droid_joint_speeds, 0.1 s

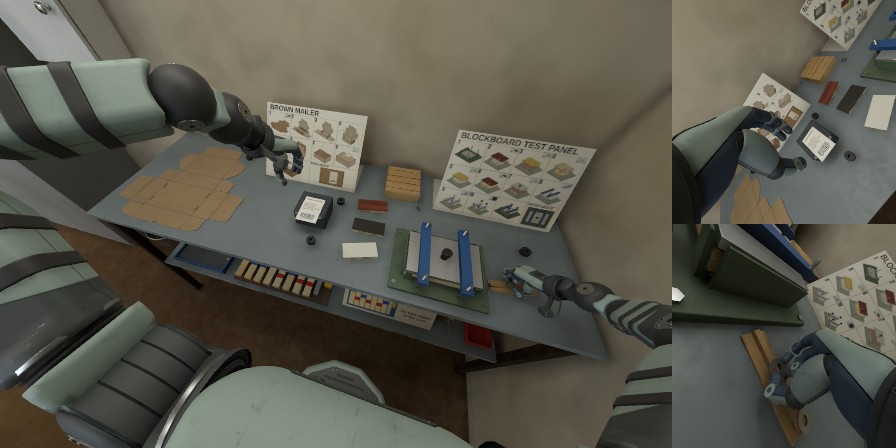R joints 94 40 -4 57 -42 -17 -54, 550 -423 11, 5 3 -100, 83 55 6, 10, tips 15 23 91, 15 54 92, 5 37 58, -8 34 52. L joints 161 47 37 118 51 -10 -34, 483 243 349, 1 0 -100, -99 17 -1, 36, tips 12 -15 104, 20 -63 105, 6 -63 105, -8 -34 55. Torso joints 820. Base. Head 17 53. Camera 125 21 695, 58 18 -80, 29 -96 0

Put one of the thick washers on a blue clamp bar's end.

[0.08, 0.00, -0.05, 0.07, 0.00, 0.01, -0.01, 1.00, 0.000, 0.000, 0.000, 0.000, 0.000, 0.000, 0.000, 0.000, 0.000, 0.000, 0.000, 0.000, 0.00, 0.00, 0.00, 0.00, 0.00, 0.00, 0.00, 0.56, 0.000, 0.000, 0.000, 0.000, 0.000, 0.000, 0.000, 0.000, 0.000, 0.000, 0.000, 0.000, 0.000, 0.000, 0.000, 0.00, 0.00, 0.00]
